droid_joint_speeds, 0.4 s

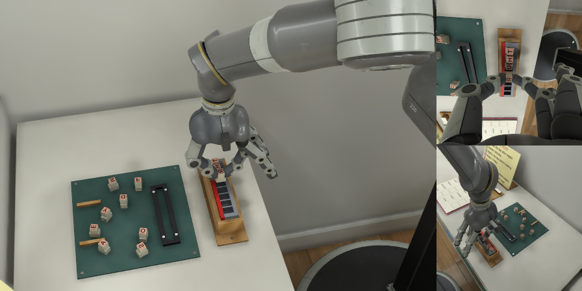R joints -25 60 -58 120 56 58 93, 469 -180 98, -3 0 -100, -99 12 3, 9, tips 0 -18 175, 30 98 175, 0 14 177, -30 99 175. Torso joints 861. Camera 749 579 1001, -24 -65 -72, -94 33 1

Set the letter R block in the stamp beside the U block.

[0.02, 0.04, 0.04, -0.01, 0.06, -0.03, -0.02, 1.00, 0.000, 0.000, 0.000, 0.000, 0.000, 0.000, 0.000, 0.000, 0.000, 0.000, 0.000, 0.000, 0.000]
